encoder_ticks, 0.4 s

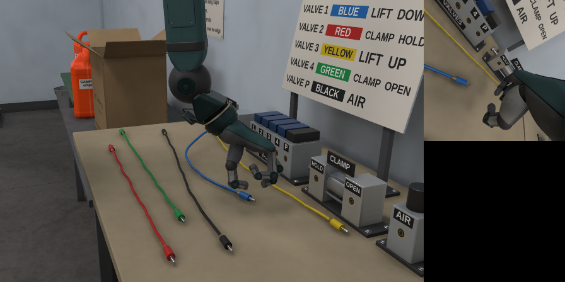R joints 28 82 94 -37 -25, 523 -244 53, -3 -28 -96, 99 -13 1, 13, tips 17 27 107, 17 67 108, 6 44 74. Torso joints 935. Base. Camera 187 -928 406, 32 89 -32, 94 -34 1
2362,2982,3122,1631,1759,13,17,27,107,17,67,108,6,44,74,935,0,0,2048

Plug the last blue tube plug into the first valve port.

2362,2990,3112,1632,1754,13,17,28,107,17,67,107,6,44,74,935,0,0,2048
